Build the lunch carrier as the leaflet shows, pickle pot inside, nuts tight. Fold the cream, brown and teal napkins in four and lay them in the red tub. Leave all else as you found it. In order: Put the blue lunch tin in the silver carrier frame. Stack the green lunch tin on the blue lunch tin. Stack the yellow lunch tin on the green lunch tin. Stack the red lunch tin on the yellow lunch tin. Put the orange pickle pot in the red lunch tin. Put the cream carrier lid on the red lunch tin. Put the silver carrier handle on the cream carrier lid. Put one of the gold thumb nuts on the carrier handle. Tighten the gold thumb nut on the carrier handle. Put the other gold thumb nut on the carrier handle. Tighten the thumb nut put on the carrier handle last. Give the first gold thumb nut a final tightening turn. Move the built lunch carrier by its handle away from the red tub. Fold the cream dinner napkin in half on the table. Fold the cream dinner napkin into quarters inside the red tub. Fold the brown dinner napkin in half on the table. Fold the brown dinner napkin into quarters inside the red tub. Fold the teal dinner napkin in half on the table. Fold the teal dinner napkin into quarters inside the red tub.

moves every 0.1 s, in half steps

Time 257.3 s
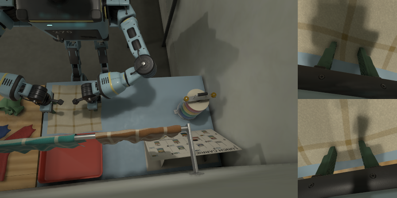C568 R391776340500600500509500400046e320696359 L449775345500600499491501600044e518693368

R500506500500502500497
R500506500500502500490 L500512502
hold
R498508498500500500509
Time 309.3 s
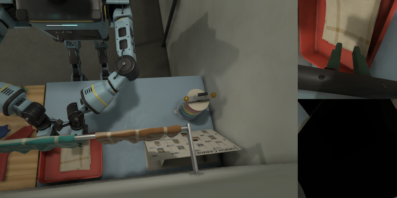C568 R413753288528583453508449414024e333687352 L438756288497586449493551586023e498686361

R482450524490502502500 L514450524490500502500
R480448526488502502500 L518446526488502502500e548460510
R480448526486502502505e466470514 L522446526486502502505e548460512
R478450526482504502500 L528446528482502500500e552468516
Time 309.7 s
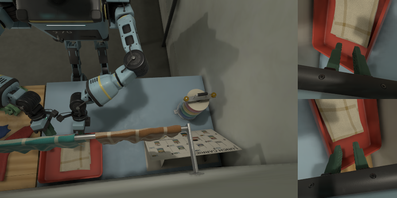C568 R409742294526579445507441419027e326681355 L442744293496581441492559581028e508678364

R476450528478504504505 L534446530478502500504e554468520
R474454530476506504500 L538450532476500500500e558476524
R476454530476506504503 L538450532476500498503e552480524
R480466524480504504500 L532462526480500498500
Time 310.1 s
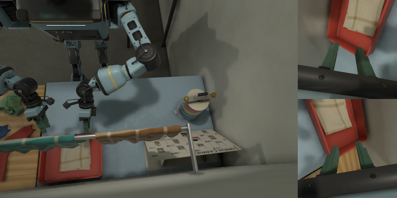C568 R403731300522569431506428431035e318678359 L450733301496569428494572569035e521672369

R486474516484502502500 L522472516486500498500
R492488508 L512486508492500498500
hold
hold
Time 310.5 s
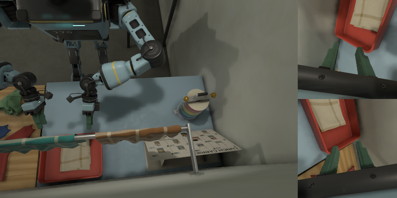C568 R401727302521564426506423436035e316678360 L453729303496564423495577564035e525671371

hold
hold
B501505501
B501513502
B502521504
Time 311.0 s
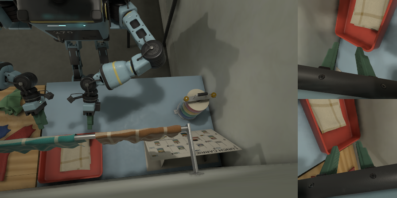C568 R403728302522564426506424436035e318678360 L455729303497564423495577564035e527671371

B502526505
B502528505
B502527504
B502521504
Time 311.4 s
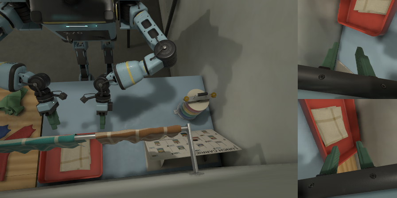C568 R418727302523564426507424436035e331678359 L470729304498564423493577564035e540671373

B501513503
hold
hold
hold
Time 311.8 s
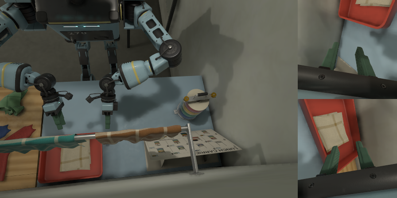C568 R422727302523564427507424436035e335678358 L474729304498564423493577564035e544671374

hold
hold
hold
hold
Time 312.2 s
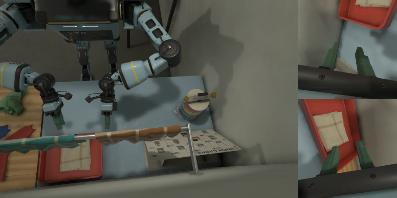C568 R422727302523564427507424436035e335678358 L474729304498564423493577564035e544671374

R506498500496502500500 L508496500496500500500
R516494498490502500500 L518492500490500500500
R526490499484504500500 L528488501484500498500
R532488499478506499503 L536484499478500497503
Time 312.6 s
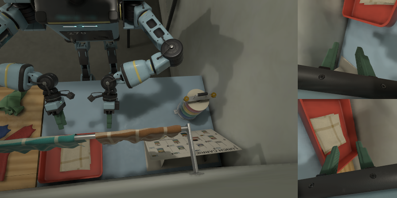C568 R425726302522559422506419441035e338679356 L477728304499558419494581558035e547672376

R540484499472506499500 L544480497474498497500
R546482497470506501500 L552478499470498497500
R548480497468508501500 L554476499468500497500e541514531
R550480499468508499504 L554476499468500497504e537514531
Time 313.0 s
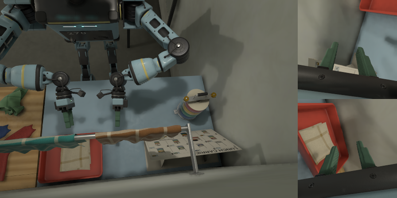C568 R435722302518540410503408460038e350683352 L488723304500540408495592540038e556675382

R548480501468508499500 L552474501468500495500e535514531
R548480499468508499500 L552476501468498495500
R548480499468508499500 L552474501468498497500
R548476499468506499503e570508490 L554472499468500497503
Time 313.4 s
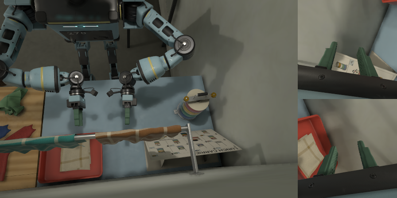C568 R446718302513517402500401483042e365687348 L499717304502517401498599517042e563679389

R548474497468506501500 L552472497468500497500
R548468493468506501500 L550470493468498499500
R546464489468504501500 L550466489466496501500e517514522
R546458485468502501500 L550464487466496501500e512510516
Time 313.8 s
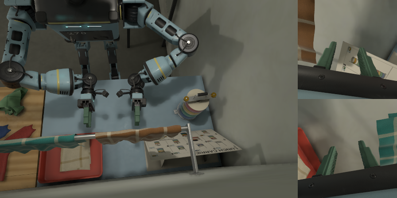C568 R456711301509492401500400508045e379688347 L511711303503492400499600492045e569683396

R547456481468500503500 L548462483468498501500
R547454479468500503503 L549462481468498503503
R549450479468500501500 L547458481466496503500
R549452481468500503500 L549462481468496503500
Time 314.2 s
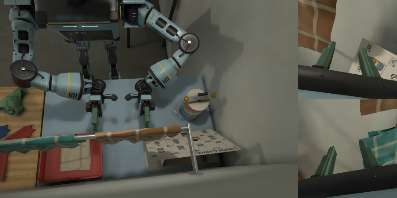C568 R467701296509468406502405532048e391687349 L521702299506468406498595468048e570686398

R547452481468500503500e556492512 L549462481468498503500
R545454481468500503500e556492514 L546462483468496503500
R540458485472500501500 L540468487472496503500
R534468487476500501500 L534472489476498503500e492504490
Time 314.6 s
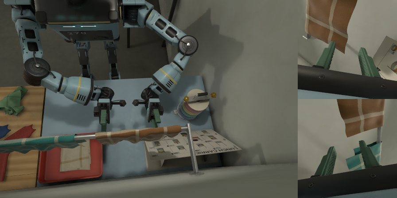C568 R477691292510447416503416554048e403686352 L531694296509447416497585447048e569688397

R526474491482500502500 L526476491482498502500e492500490
R518482494488500502500 L518484494488498502500e494502492
R510490496 L510492498492500502500e496502496
hold
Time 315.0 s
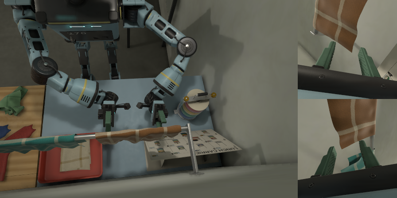C568 R481686291510439422504422562048e409687354 L535691294510439422496578438048e568689395

hold
hold
hold
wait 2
R498500500
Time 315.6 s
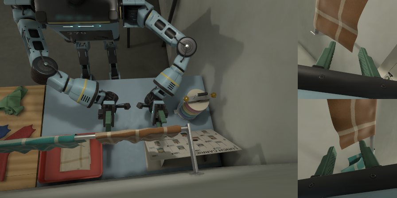C568 R481686291510439421504421562048e409687354 L535691294510438422496578438048e568689395

hold
hold
hold
R502498496 L502498494
R504496490 L502494490
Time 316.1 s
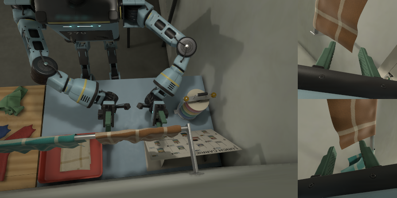C568 R481686290510439421504421562048e409687354 L536690294510438422496578438048e568689395

R504494484 L502488484
R505492480 L503486480
R507488476 L505484478
R507486476 L505484476502500500497
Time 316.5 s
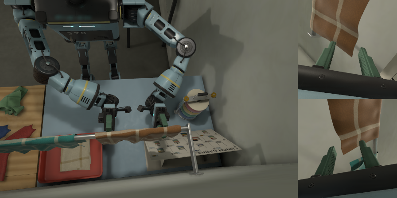C568 R482684286510439421504421562048e411687355 L537687289510438422496578438048e567688393

R505486478 L505484478500500500497
R503486480500500500497 L503484480500500500500
R500488484 L502488484
R500490490 L502492488
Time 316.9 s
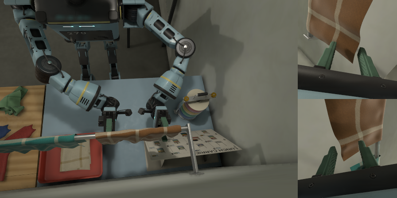C568 R483681282510439422504421562045e412687355 L537684285510439422496578438045e565687391

R502496496
hold
hold
L500500500
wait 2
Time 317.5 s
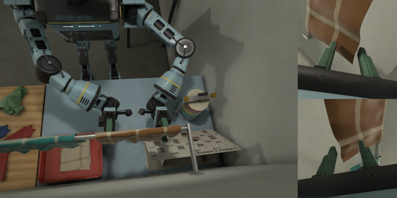C568 R483681281510439421504421562045e413687356 L537684285510439422496578438045e565687391

R500500500500500500485 L500500500500500500485
hold
hold
hold
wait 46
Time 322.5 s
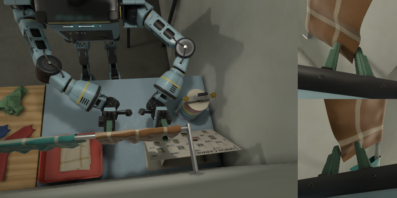C568 R483681281510439421504421562030e413687356 L537684285510439422496578438030e565687391

R500500500500500500484 L500500500500500500490
L500500500500500500490
L500500500500500500490
L500500500500500500494
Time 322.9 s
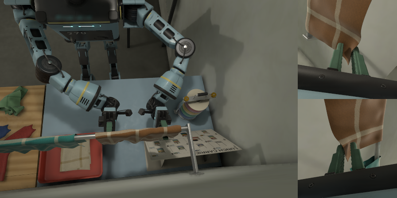C568 R483681281510439421504421562014e413687356 L537684285510439422496578438014e565687391

hold
hold
R500500500500500500486 L500500500500500500486
hold
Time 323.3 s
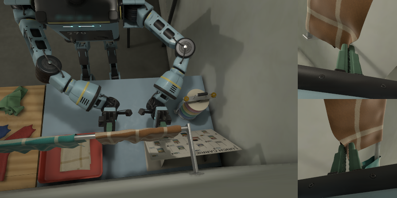C568 R483681281510439421504421562002e413687356 L537684285510439422496578438001e565687391

hold
hold
hold
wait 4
R498502506504500498500 L500500506504500498500
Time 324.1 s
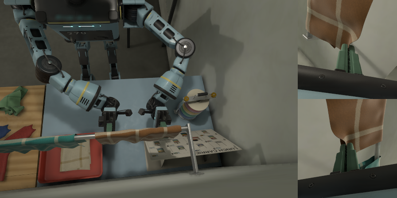C568 R483681281510439421504421562002e413687356 L537684285510439422496578438001e565687391

R498504514510500498500 L500500514510500498500
R497506524516500496500 L499498522518500496500e525476529
R495508530522500495500 L497498528522502495500e531470539
R495510536526500495500 L497498534526502495500
